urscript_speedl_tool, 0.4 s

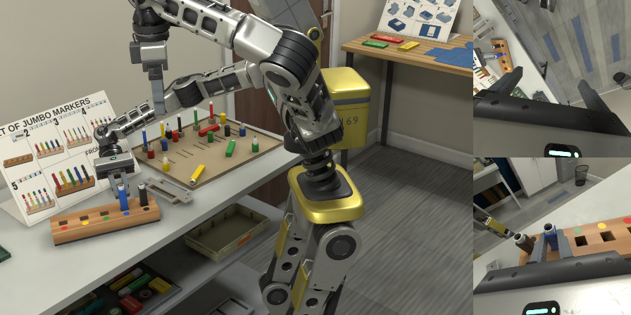R -363 842 1386, 32 49 -81, -93 0 -36, 20. L -171 418 1050, 0 100 0, 14 0 -99, 110. Base. Camera 935, -2 47 88, 100 4 0

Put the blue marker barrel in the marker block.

speedl(in_tool([-0.020, 0.000, 0.011, 0.00, 0.00, 0.00]), a=5) # right
rq_move(254) # right
speedl(in_tool([0.000, 0.000, 0.000, 0.00, 0.00, 0.00]), a=5) # left
rq_move(0) # left
set_base([0.000, 0.000, 0.000])
